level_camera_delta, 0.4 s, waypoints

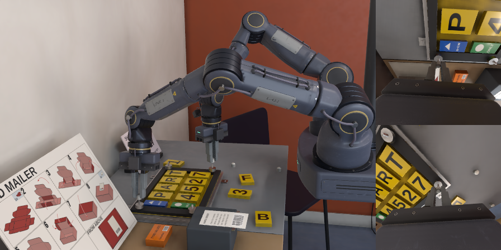R 67 540 1421, 1 100 0, 78 -1 62, 13. L -162 544 1158, -6 97 -22, 96 0 -28, 13. Base. Camera 1413, -1 28 96, 100 4 0

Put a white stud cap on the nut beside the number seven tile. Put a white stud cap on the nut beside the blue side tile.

R499506500500500500487 L500500500500500500488 B500500500
